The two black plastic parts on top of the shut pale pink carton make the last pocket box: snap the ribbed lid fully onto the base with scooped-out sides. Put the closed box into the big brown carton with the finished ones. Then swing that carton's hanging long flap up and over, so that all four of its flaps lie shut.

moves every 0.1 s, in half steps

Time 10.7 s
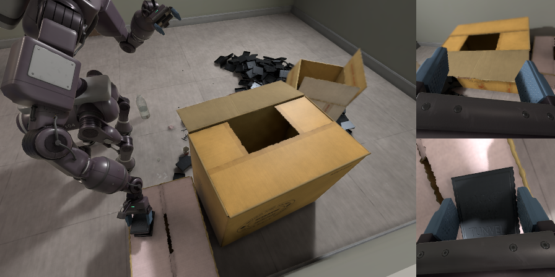C551 R421734317512577438401510493079e380619341 L455601500562508422427540445094e372656568

R486520501
R496516501
R500510500
hold
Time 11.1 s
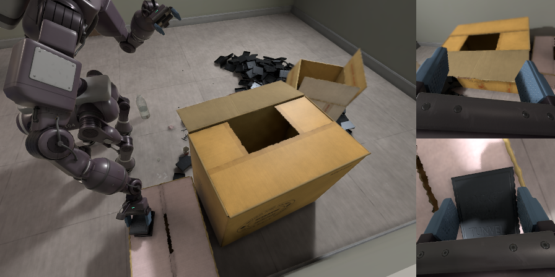C551 R420737317512577438401510494079e379622343 L455601500562508422427540445094e372656568

hold
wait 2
R500504500
R501510502
R501512502
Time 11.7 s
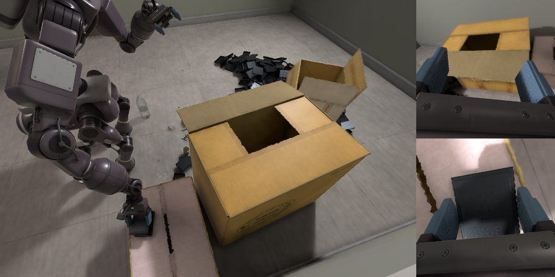C551 R420739317512577438401510494079e379623343 L455601500562508422427540445094e372656568

R502510499
R501506494
R502502493
R501500492
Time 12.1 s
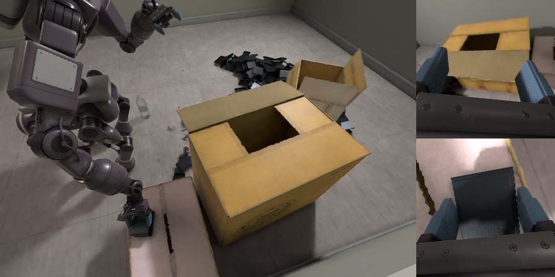C551 R420740316512577438401510494079e380624344 L455601500562508422427540445094e372656568

R501500489
R501500489
R501500492501500502500
R501500494506500501500
